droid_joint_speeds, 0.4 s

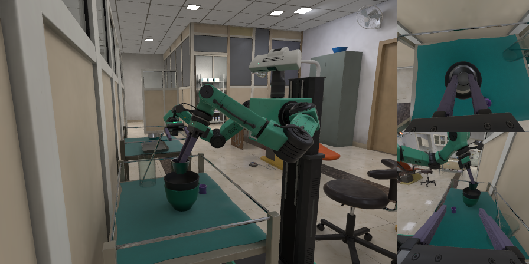R joints 37 25 -2 97 102 -98 131, 496 -87 966, -1 95 -30, 100 1 0, 80. L joints 68 44 -41 93 -123 99 31, 550 186 945, 46 0 -89, 0 -100 0, 26. Torso joints 650. Camera 703 896 1164, -28 -94 -17, -96 29 -1

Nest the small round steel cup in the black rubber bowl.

[0.00, 0.00, 0.00, 0.00, 0.00, 0.00, 0.00, 0.00, -0.07, 0.03, -0.01, 0.03, -0.01, -0.07, 0.01, 0.54, 0.000]
